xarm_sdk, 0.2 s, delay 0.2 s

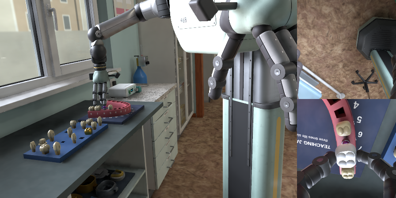R 297 -555 109, 0 -1 -100, 49 87 0, 24, tips 0 -22 144, 23 78 145, 0 19 146, -23 78 145. L 354 433 312, 0 0 -100, 0 -100 0, 126, tips 0 76 145, 23 -74 147, 0 -74 147, -23 -74 147. Base. Camera 613 668 403, -41 -88 -24, -90 43 -7
right.set_servo_cartesian([296.7, -554.6, 109.4, -179.8, 0.4, 150.4])
right.set_gripper_position(160)
right.move_thumb(0.0, -22.1, 144.3)
right.move_index(23.0, 77.9, 145.3)
right.move_middle(0.0, 19.3, 146.2)
right.move_ring(-23.0, 77.6, 144.9)
left.set_servo_cartesian([353.5, 432.9, 312.4, 180.0, 0.1, 0.0])
left.set_gripper_position(850)
left.move_thumb(0.0, 75.7, 144.9)
left.move_index(23.0, -74.1, 146.5)
left.move_middle(0.0, -74.1, 146.5)
left.move_ring(-23.0, -74.1, 146.5)
base.move(0.0, 0.0, 0.0)

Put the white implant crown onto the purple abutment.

right.set_servo_cartesian([297.2, -555.5, 102.6, -179.8, 0.3, 150.6])
right.set_gripper_position(60)
right.move_thumb(0.0, -14.4, 141.9)
right.move_index(23.0, 78.4, 145.0)
right.move_middle(0.0, 8.2, 142.8)
right.move_ring(-23.0, 77.9, 144.8)
left.set_servo_cartesian([353.3, 432.8, 312.4, 179.9, 0.1, 0.0])
base.move(0.0, 0.1, 0.0)
